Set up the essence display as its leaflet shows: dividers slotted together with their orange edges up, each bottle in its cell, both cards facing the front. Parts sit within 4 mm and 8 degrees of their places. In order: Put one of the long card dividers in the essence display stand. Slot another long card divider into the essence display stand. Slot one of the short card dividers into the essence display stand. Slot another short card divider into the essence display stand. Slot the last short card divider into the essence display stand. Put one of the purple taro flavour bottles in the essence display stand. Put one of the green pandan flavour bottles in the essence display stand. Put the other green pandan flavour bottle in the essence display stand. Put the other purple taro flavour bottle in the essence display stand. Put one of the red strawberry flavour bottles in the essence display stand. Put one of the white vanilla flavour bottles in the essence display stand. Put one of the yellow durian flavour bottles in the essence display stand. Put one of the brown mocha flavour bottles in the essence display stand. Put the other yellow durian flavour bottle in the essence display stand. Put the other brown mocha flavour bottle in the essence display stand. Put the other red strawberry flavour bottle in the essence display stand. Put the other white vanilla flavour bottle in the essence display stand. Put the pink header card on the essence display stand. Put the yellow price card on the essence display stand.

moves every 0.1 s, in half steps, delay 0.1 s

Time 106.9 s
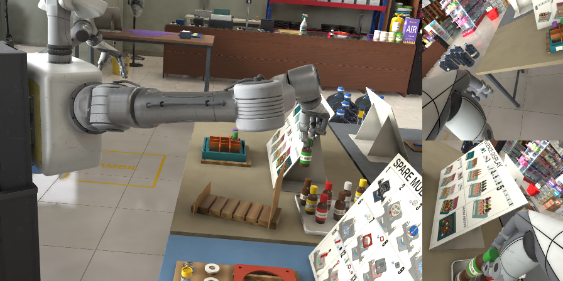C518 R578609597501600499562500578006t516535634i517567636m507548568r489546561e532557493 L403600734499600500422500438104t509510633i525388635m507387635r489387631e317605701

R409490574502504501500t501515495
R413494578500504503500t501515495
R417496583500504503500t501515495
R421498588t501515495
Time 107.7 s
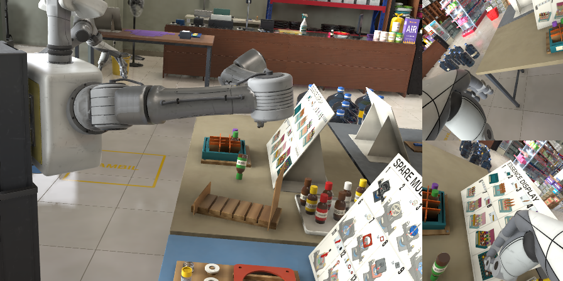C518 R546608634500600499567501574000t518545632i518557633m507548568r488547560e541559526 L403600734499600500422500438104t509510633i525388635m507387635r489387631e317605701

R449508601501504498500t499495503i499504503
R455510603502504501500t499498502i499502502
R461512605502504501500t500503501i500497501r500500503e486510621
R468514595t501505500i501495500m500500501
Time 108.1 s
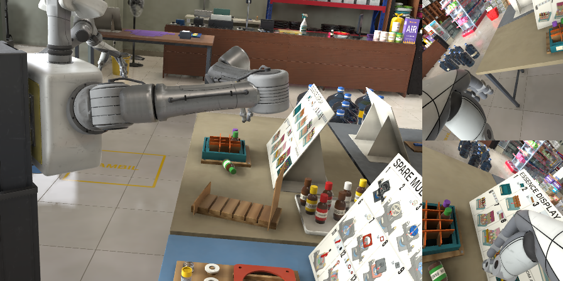C518 R537610656499600499569501572000t517541634i517561636m506547580r489543571e541562550 L403600734499600500422500438104t509510633i525388635m507387635r489387631e317605701

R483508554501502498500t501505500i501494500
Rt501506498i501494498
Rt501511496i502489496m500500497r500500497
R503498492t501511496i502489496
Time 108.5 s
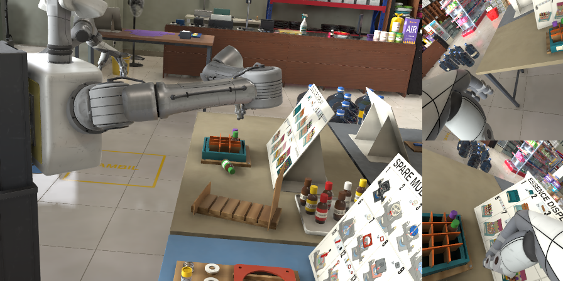C518 R535611663500600499570501571000t518545634i518557636m506547579r489543571e540562557 L403600734500600500422500438104t509510633i525388635m507387635r489387631e317605701

Rt500505499i500495499m500500496r500500497
Rt500504499i500496499m500500497r500500497
R496504492500502500500t500502499i500498499
R494514478500506500500t499494499i500506500m500500501r500500501
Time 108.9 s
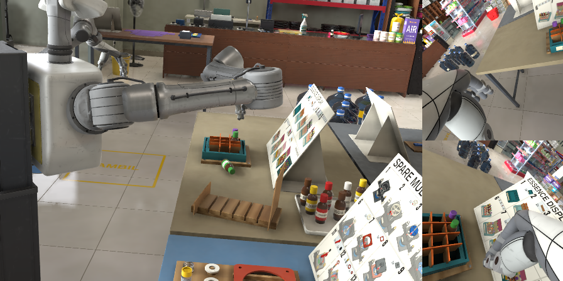C518 R535612663500600499570501571000t517543635i518555636m506547575r489543567e540562557 L403600734500600500422500438104t509510633i525388635m507387635r489387631e317605700

R491526464500512500500t498486500i499517501m500500504r500500504
R490536456500516500500t498484500i499515500m500500505r500500505
R487550451500522500500t498488500i498516499
R486562448500530500500i499508499
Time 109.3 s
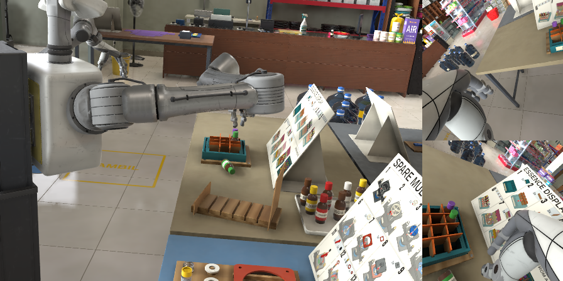C518 R533619655500600500578500563014t515528634i517570636m506547580r489543571e541567553 L403600734500600500422500438104t509510633i525388635m507387635r489387631e317605700

R487574451500536500500
R489582460500536500500e502548507
R492586470500534500500e498548516
R494582478500530500500
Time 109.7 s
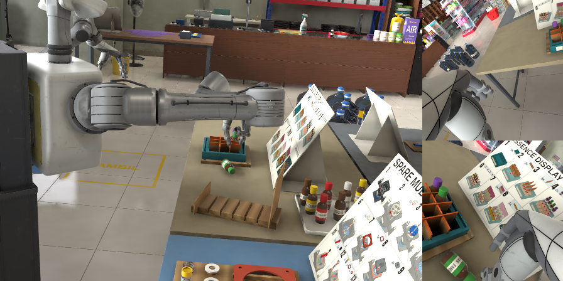C518 R530635647500600501591500542018t515527634i517574636m506547580r489543572e542576553 L403600734500600500422500438104t509510633i525388635m507387635r489387631e317605700

R495570486500522500500
R498552493498514499500
R498534496498508499500
R500514497
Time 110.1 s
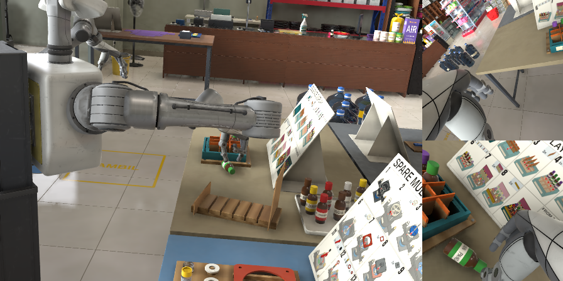C518 R530647646500600500595500531018t515527634i517574636m506547580r489543572e541584556 L403600734500600500422500438104t509510633i525388635m507387635r489387631e317605701

hold
hold
R500510497
R500522497502498501500
R501530496
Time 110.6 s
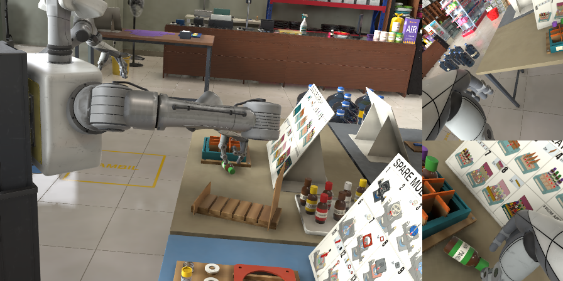C518 R530649645500600500595500531018t515527634i517574636m506547580r489543572e541586556 L403600734500600500422500438104t509510633i525388635m507387635r489387631e317605700

R501528496
R500526497e498514503
R500522497e497508508
R500512497
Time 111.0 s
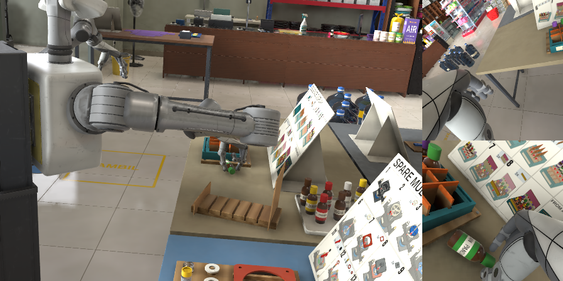C518 R530655645500600500595500531018t515527634i517574636m506547580r489543572e540589556 L403600734500600500422500438104t509510633i525388635m507387635r489387631e317605700

hold
hold
Rt500502500i499498500
Rt501505500i500495500
Rt501505500
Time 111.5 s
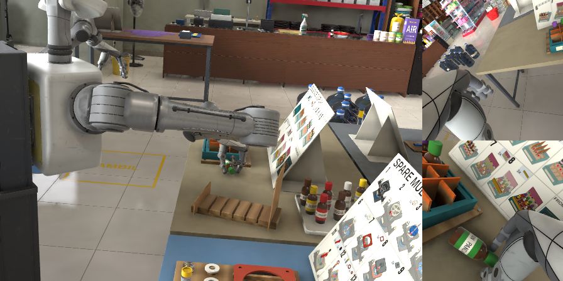C518 R530656645500600500595500531015t515528634i516573636m507547580r489543572e540589556 L403600734500600500422500438104t509510633i525388635m507387635r489387631e317605700

Rt501504500i500494500
Rt500504500i500495500
Ri500495500
Rt501504500i501494500
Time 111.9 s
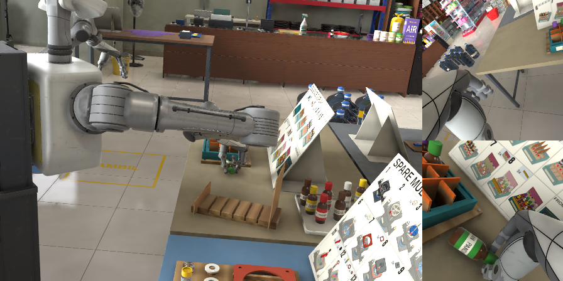C518 R530656645500600500595500531008t516533634i516567636m507547580r489543572e540589556 L403600734500600500422500438104t509510633i525388635m507387635r489387631e317605700

Rt501502499i501495498r500500499
Rt500503499i501494498m500500497r500500497
Rt500504499
Ri500497499m500500496r500500497
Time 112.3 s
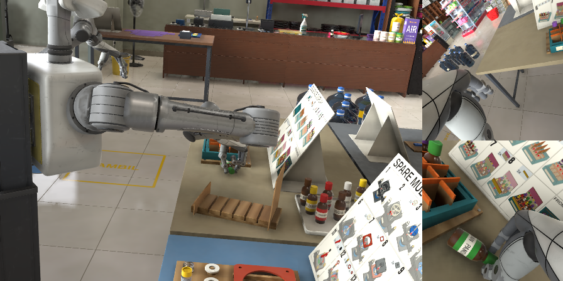C518 R530656645500600500595500531008t515532634i517565635m507547578r489543569e540589556 L403600734500600500422500438104t509510633i525388635m507387635r489387631e317605700

Rm500500497r500501497
hold
R500496497
R499484502
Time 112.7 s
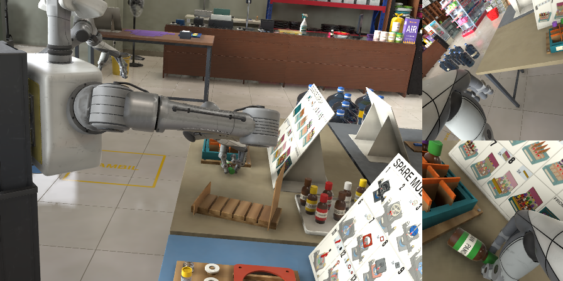C518 R530656645500600500595500531008t516532634i517566636m507548575r489544566e540589556 L403600734500600500422500438104t509510633i525388635m507387635r489387631e317605700

R499468504498500499500m500500498r500500499
R497458508
R495456511
R493460512
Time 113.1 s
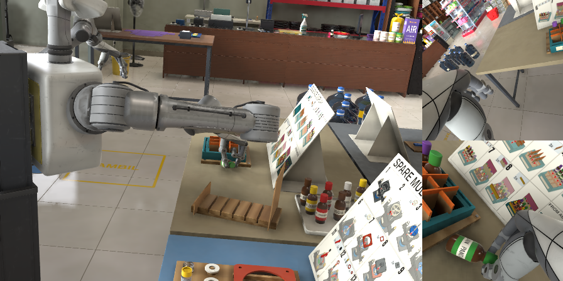C518 R529649647500600500595500531008t516533634i517566635m507548574r489544565e540585558 L403600734500600500422500438104t509510633i525388635m507387635r489387631e317605700

R494464515
R493468520
R491468526
R489470529e490482535
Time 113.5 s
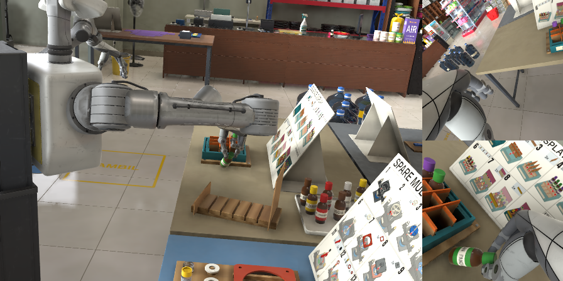C518 R528642652500600499595500531008t516533634i517566635m507548574r489544565e539582562 L403600734500600500422500438104t509510633i525388635m507387635r489387631e317605700

R488472531e489484536
R488476531e487488538
R490482527e489492532
R494488515
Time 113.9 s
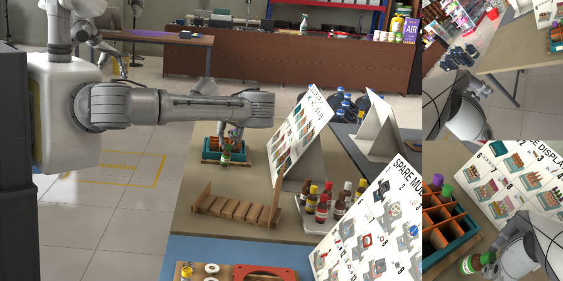C518 R526638658500600499595500531008t516533634i517566635m507548574r489544565e537579568 L403600734500600500422500438104t509510633i525388635m507387635r489387631e317605700

R498494503
hold
hold
R500480497
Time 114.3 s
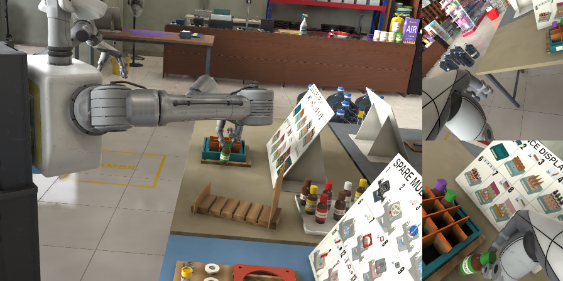C518 R525637659500600500595500531008t516533634i517566635m507548574r489544565e537578569 L403600734500600500422500438104t509510633i525388635m507387635r489387631e317605701

R500458500t501506498i501495499
R503438512497490498500t501507498i501494498m500500498r500501498
R508432530495480494500
R514436552493472492500m500500498
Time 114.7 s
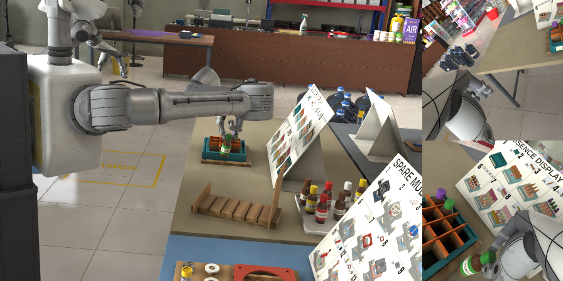C518 R526627662502600498593499538007t516533634i517565635m507548572r489545564e536572570 L403600734500600500422500438104t509510633i525388635m507387635r489387631e317605701

R517450569491468491500t501507498i501493498r500500499e479462539
R519464576491466491500m500500499
R519474579493466490500t501509498i501492498m500500498r500501498
R519486573494468491500t501510498i501490498m500501497
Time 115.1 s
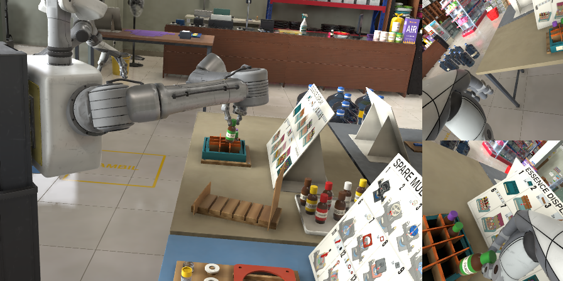C518 R531619677509599492581498558007t516534634i517565635m507548571r489545563e531566580 L403600734500600500422500438104t509510633i525388635m507387635r489387631e317605701

R517498565496474492500t501512497i501489497r500501498
R511512545499482494500t502513496i502487496
R507520525501488496500t502514496i503486495m500500499
R504516508t502514496
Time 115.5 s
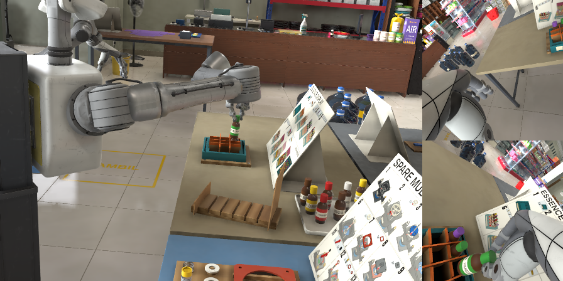C518 R534621688514598490572497569006t516534634i517565636m507549568r489546561e528568586 L403600734500600500422500438104t509510633i525388635m507387635r489387631e317605701

R500506500t501512496i501488496
Rt501507498i500493498
Rt501506498i500494498m500500501
R500500497r500500501
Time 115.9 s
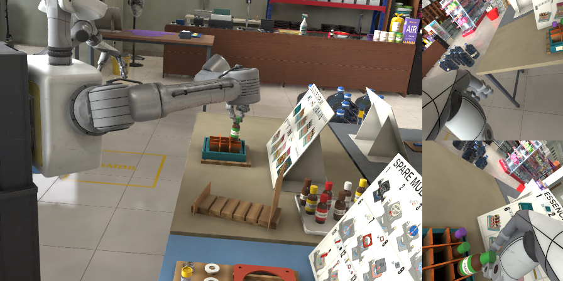C518 R534622688515598491572496570007t516534634i517565636m507549568r489546561e528569586 L403600734500600500422500438104t509510633i525388635m507387635r489387631e317605701

R500506497500500497500m500499502
R500514497499500494500r500499501
R498520496499500494500
R498524496501498496500e496508509
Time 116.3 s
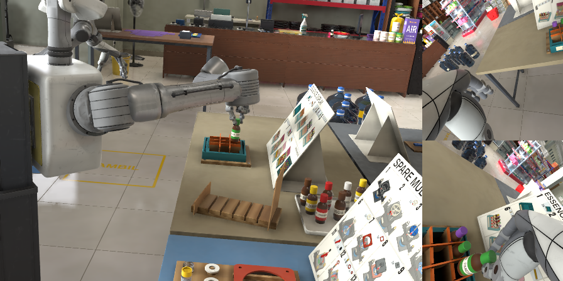C518 R534625688517598490572494570007t516534634i517566635m507548570r489546562e527570587 L403600734500600500422500438104t509510633i525388635m507387635r489387631e317605701

R500532497e497518508
R500538497e497526508
R500546497e499532504
R500546497e495526506
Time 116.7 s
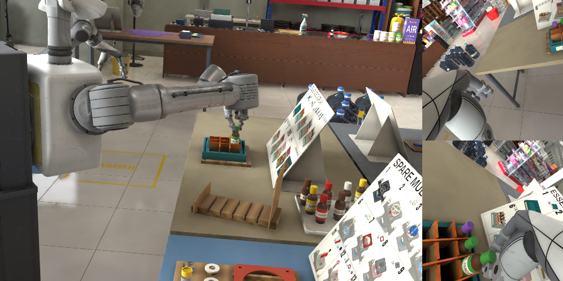C518 R534632688518598490571493570007t516534634i517566635m507548570r489545562e527574587 L403600734500600500422500438104t509510633i525388635m507387635r489387631e317605701

R500538497e495526506
R500526497t501505499i501495499
R501514498t500502500i500498500
R500510497t500499500i500501500
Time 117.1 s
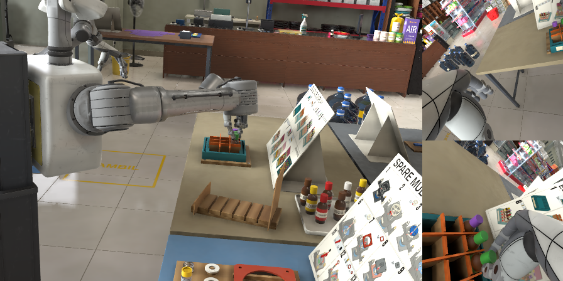C518 R534639688518598491571493570007t516533634i517566636m507548570r489545562e527578588 L403600734500600500422500438104t509510633i525388635m507387635r489387631e317605701

hold
Rt500499500
R502498497t500499500i500501500
Rt499497500i499503500
